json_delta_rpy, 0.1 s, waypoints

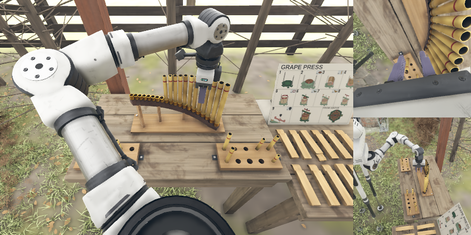R 680 -90 251, 0 0 -100, 98 -20 0, 33. Base. Head 0 49. Camera 248 0 630, 66 0 -75, 0 -100 0

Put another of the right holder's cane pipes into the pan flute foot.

{"arm": {"position": {"x": -22.1, "y": -25.0, "z": -18.0}, "rotation": {"roll": 0.0, "pitch": 0.0, "yaw": -3.5}}, "base": {"forward": -0.2, "left": 0.3, "turn_left": 0.0}, "head": {"pan": -0.9, "tilt": 0.0}}
